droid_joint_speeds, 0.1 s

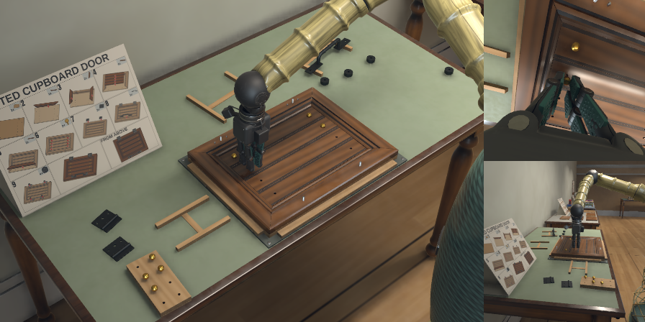R joints 117 43 46 109 -78 -61 -98, 708 -227 69, 0 0 -100, -46 -89 0, 13. Torso joints 608. Base. Camera 200 982 1361, 29 -65 -70, -91 -41 1

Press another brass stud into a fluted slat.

[-0.02, -0.01, -0.02, -0.01, -0.02, 0.03, 0.00, 0.94, 0.000, 0.000, 0.000, 0.00]
